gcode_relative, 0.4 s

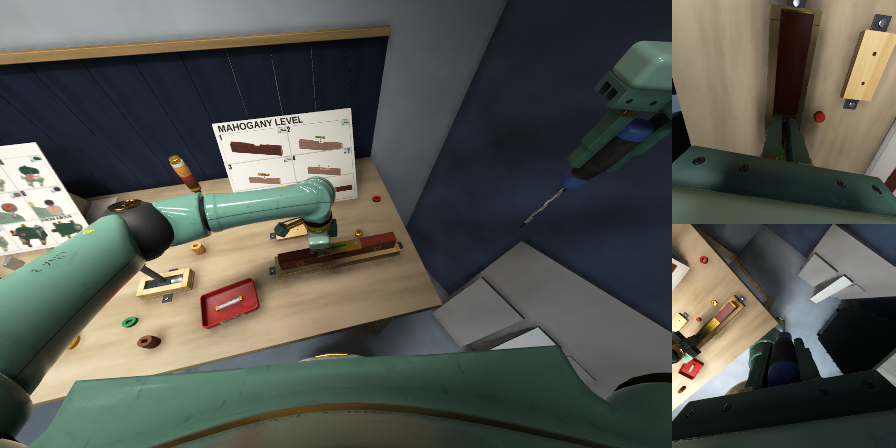R 333 -372 432, 0 -2 -100, -30 -95 2, 29. L 418 18 81, 0 0 -100, 100 4 0, 8. Base. Head -4 54. Camera 108 -4 627, 58 -4 -81, -6 -100 0

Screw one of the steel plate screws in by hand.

T1 G91 G1 X0.0 Y0.0 Z0.0 A0.0 B0.0 C0.0 S0.0
T2 G91 G1 X0.0 Y-0.1 Z0.4 A0.2 B-0.1 C-1.5 S0.0
